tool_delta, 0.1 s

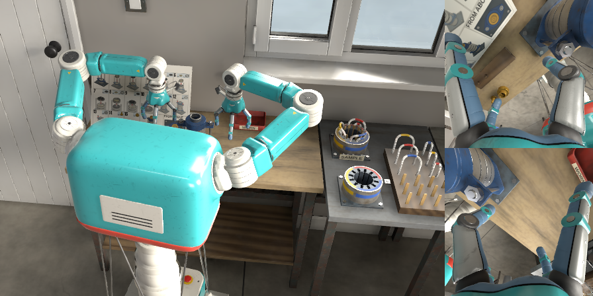R 53 1069 1404, -1 100 1, 100 2 -10, 100, tips 0 -57 123, 95 0 109, 0 57 123, -95 0 109. L -223 1067 1438, 0 100 -1, 99 0 -10, 99, tips 0 56 123, 96 0 109, 0 -56 123, -97 0 108. Camera 1247, 1 65 76, 100 -2 0

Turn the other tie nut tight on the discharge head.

R517484500500500500501t500499500i502500498m500500500r499500499 L483517501500500500502t500501500i500500500m500500500r500500500
